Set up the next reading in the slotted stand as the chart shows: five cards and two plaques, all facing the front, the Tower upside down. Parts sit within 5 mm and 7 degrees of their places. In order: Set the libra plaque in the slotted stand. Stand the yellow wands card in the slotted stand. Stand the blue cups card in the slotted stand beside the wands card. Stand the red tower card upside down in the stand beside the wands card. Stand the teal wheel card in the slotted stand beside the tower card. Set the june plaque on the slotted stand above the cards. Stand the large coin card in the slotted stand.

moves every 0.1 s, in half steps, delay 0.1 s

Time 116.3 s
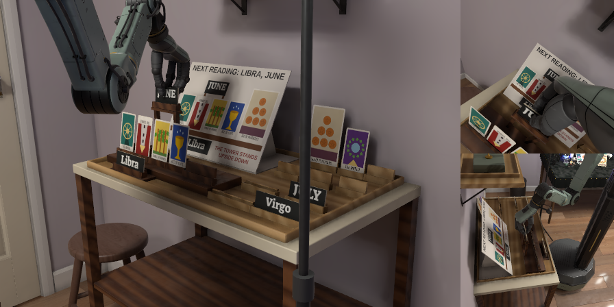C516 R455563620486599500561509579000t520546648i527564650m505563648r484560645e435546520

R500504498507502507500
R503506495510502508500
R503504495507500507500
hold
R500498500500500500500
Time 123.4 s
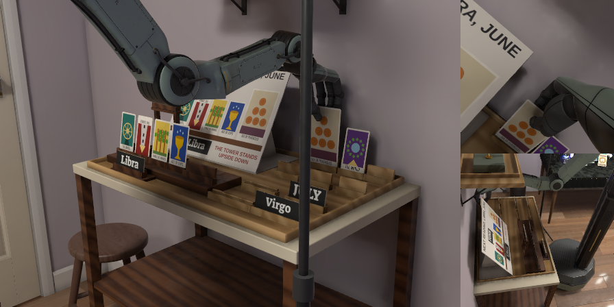C516 R562578600519597518563474573004t519544648i527567649m505568649r483566646e471540509

Rt500498501i500502501m500500501
Rm500501501r500501500
Rt500499500i499500500m500501500r500497500
Rt501507498i499496499m500498499r500501500
Rt500499501i500501500m500501500
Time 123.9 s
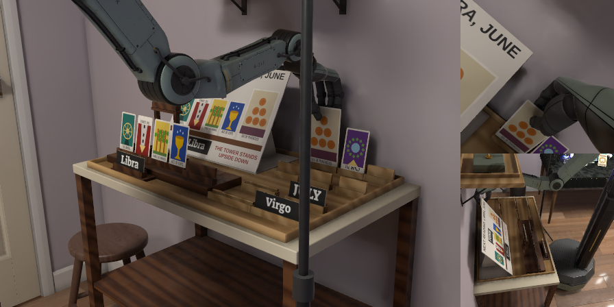C516 R562578600518597517563475573003t520545648i527567649m505567649r483566646e472540509

Rt500497501i500502500m500501500r500501500
Rt500501500i500499500m501500500r500496500
Rt501507498i500496499m500497499r500495500
Rt501508497i500495498
Rt499497501i500502501m500499501
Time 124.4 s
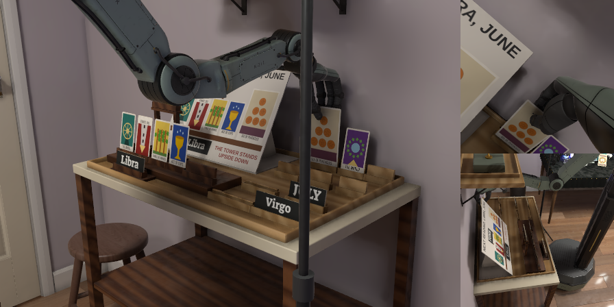C516 R562578600519597517563475573000t520548647i527566649m505566649r483564646e472540509

Ri500503501m500497501
Rt499496501m500499501
Rt500503499i500498499m500500499r500499500
Rt501508498i500495499m500499499r501498499
Rt500500501i500499500m500498500r500499500
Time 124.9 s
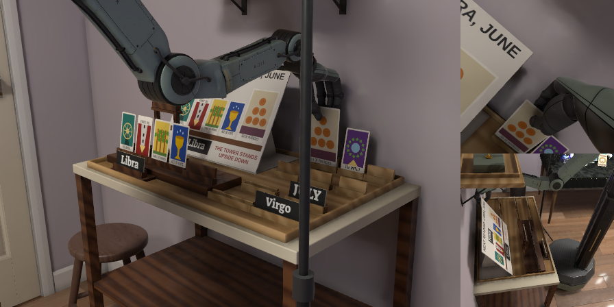C516 R562578600519597517563475573000t520546648i527567649m505564649r483563646e472540509

Rt500497501i500500501m500500501
Rt500501499i500501500m500501500
Rt500506498i500498499m500500499r500498499
Rt501511497i500495498m500497499
Rr501498499
Rm500497499
hold
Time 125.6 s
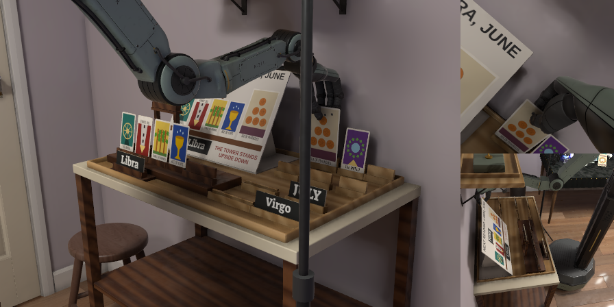C516 R562578600518597517563475573000t520548648i527565649m505563650r484562646e472540509

hold
R500480500498500502500
R498460498495500505500
R488446490493500507500
R472446479494500509500
R450462462495502507500
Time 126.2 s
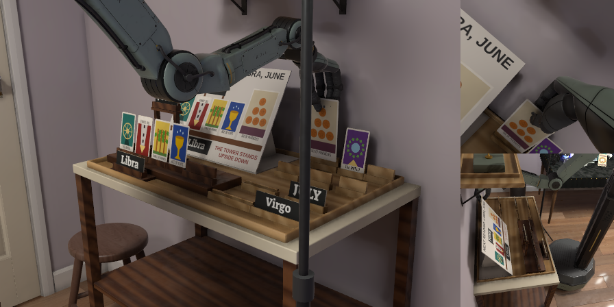C516 R561570599515598515564479574000t520549648i527565649m505563649r484561645e473538510

R429482448497500505500
R416492442499500504500
R413494445499500506500
R411496449
R411496455499500506500
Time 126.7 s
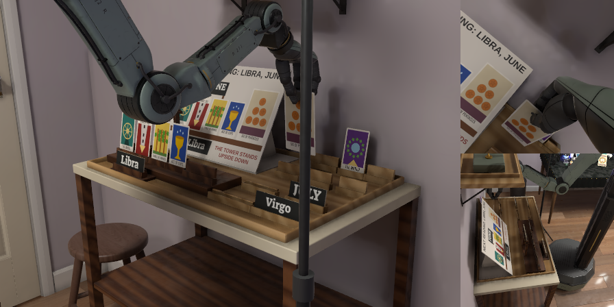C516 R542564586511599513565483574000t520549648i527565649m505563649r484561645e461548501

R406494462499500508500
R404492467
R401494469497498507500
R401494471498498509500
R402492473
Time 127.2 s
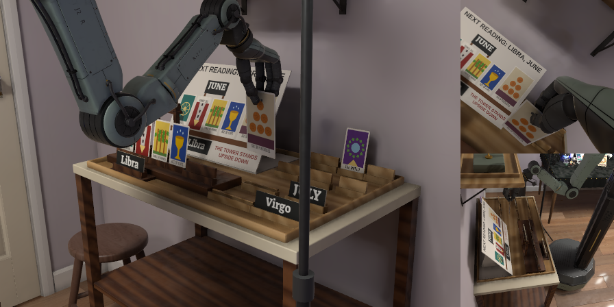C516 R516561575507599513566485574000t520549648i527565649m505563649r484561645e445556490

R403492471499500506500
R404494467499500506500
R408496464499498506500
R421506468
R441518476499500504500
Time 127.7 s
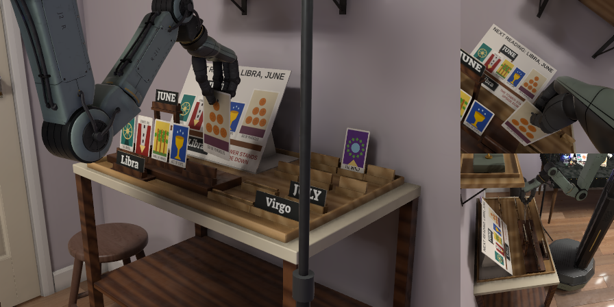C516 R489559566503599513566488574000t520549648i527565649m505563649r484561645e432559478

R468528490
R492528501
R501518504
R502506502
hold
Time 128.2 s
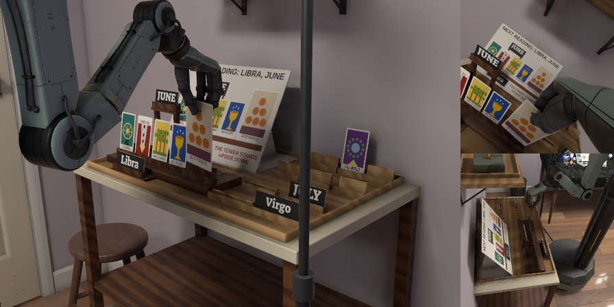C516 R481565564501599513566490574000t520549648i527565649m505563649r484561645e426560471

hold
hold
hold
R505506503498496502500
R507512505497492505500
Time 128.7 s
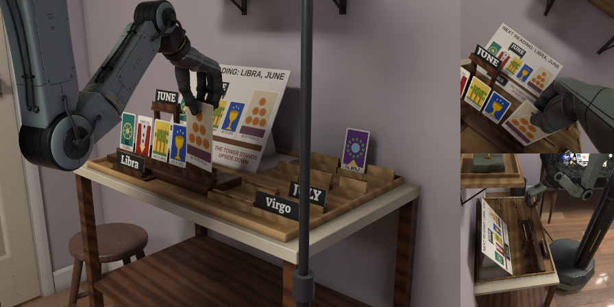C516 R481565564501599513566490574000t520549648i527565649m505563649r484561645e426560471

R509514506497492505500
R509514504498494502500
R504514501
R500514498
R501510494
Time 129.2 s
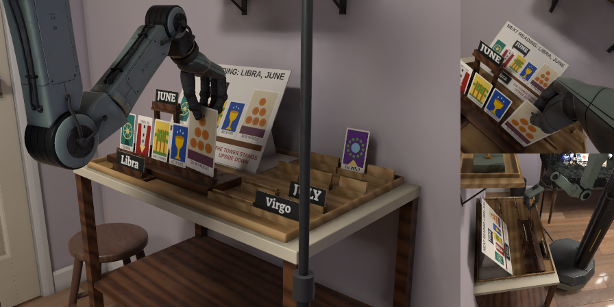C516 R483569565498599511562493578000t520549648i527565649m505563649r484561645e428560472

R504504491
R500502498496500499500
R491502508493500495500
R486504515492500491500
R486506513492498491500
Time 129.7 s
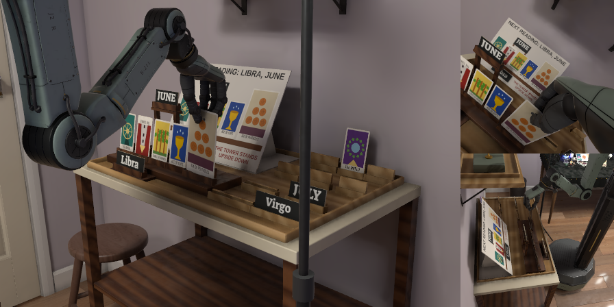C516 R483570564499600508562494578000t520549648i527565649m505563649r484561645e427560472

R491504508
Rt499507498i500495499
hold
hold
Rt500509497m501497499
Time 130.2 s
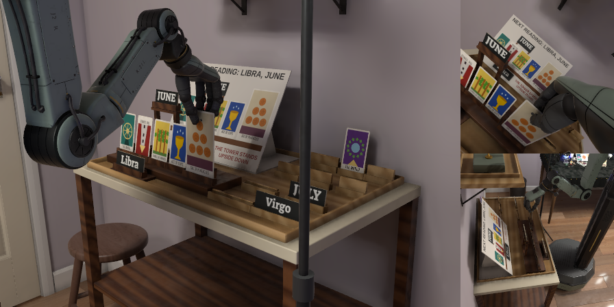C516 R481571566503600505561494579000t520548648i527565650m505563649r484561645e427560473

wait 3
R500502498t500507498m500498499
Rt500502500i500499500m500499500
Rt500499500i500501500m500501500r500501500
hold
Ri500501500m500501500r500502500
Rt500499500i500501500m500501500r500502500
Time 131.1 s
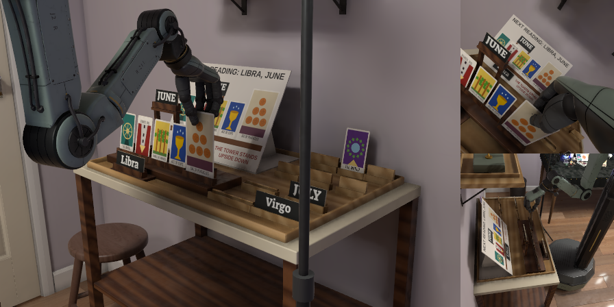C516 R481571566503600505561494579000t520547648i527566650m506564650r484562645e427560472

Rt500497500i500503500m500503500r500503500
Rt500494500i500506500m500508500r500508500
Ri500505500r500509500
hold
Rr500503501
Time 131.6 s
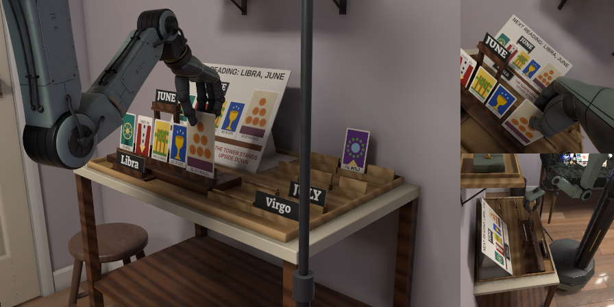C516 R481572566503600505561494579011t520541648i527572650m506571650r484571645e427560472

hold
hold
R500484502
R502466502t500498500i500502500m499502500r500502500
R508450499502500498500t500494500i500505500m499505500r500505500
R517440493503500495500t500491500i500508500m500508500r500508500
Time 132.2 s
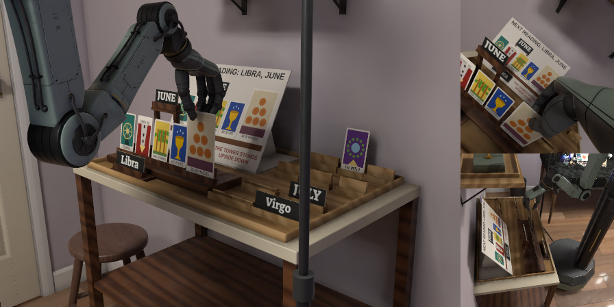C516 R481566566503600505561494579014t520540648i527573650m505573650r484574646e428560475

R536452473508500490500t500490500i500510500m500510500r500510500
R555470455516500485500t500491500i500508500m500509500r500508500
R560478450517500483500m500505500
R555482455515502483500
R543488466510502488500
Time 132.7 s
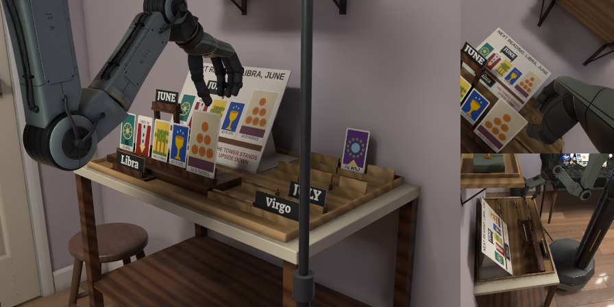C516 R494556557515597517560477577039t520527648i528585650m505585650r484586646e427560472

R531492478507500493500
R516496489503500495500
hold
hold
hold
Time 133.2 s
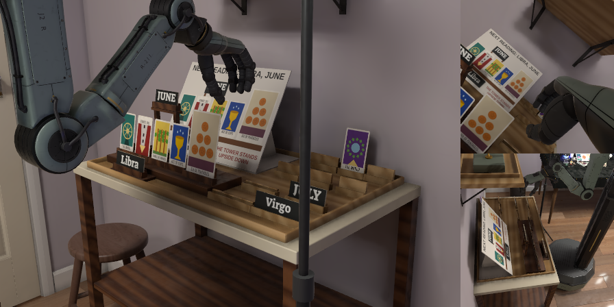C516 R500554553520596521558471576040t520526648i528585650m505585650r484586646e424560468

hold
hold
hold
hold
hold
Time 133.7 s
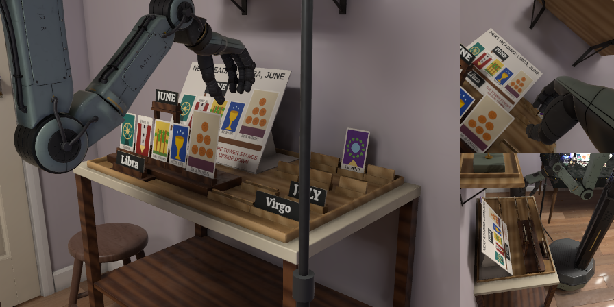C516 R500554553520596521558471576040t520526648i528585650m505585650r484586646e424560468

hold
hold
hold
hold
hold
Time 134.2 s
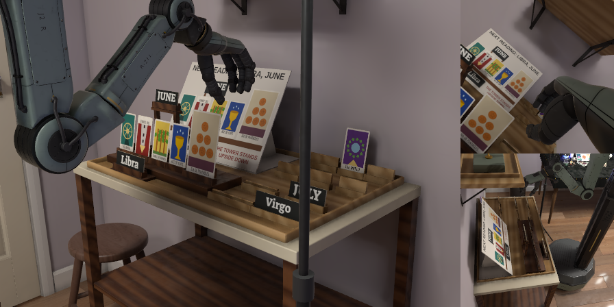C516 R500554553520596521558471576040t520526648i528585650m505585650r484586646e424560468

done
